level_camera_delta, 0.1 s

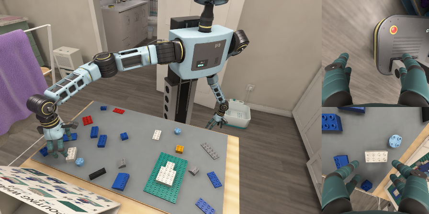R -399 601 471, 1 100 0, 20 0 -98, 70, tips 18 -43 131, 19 43 131, -19 43 131, -19 -43 131. L 474 1030 1037, -16 98 -8, -89 -17 -43, 112, tips 19 66 131, 19 -66 131, -19 -66 131, -19 66 131. Base. Camera 1499, 2 62 78, 100 -3 0

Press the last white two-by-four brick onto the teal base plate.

R497507500500500501499t500500500i500500500m500499500r500500500 L500500500500500500500i500500500m500500500r500500500 B500500500
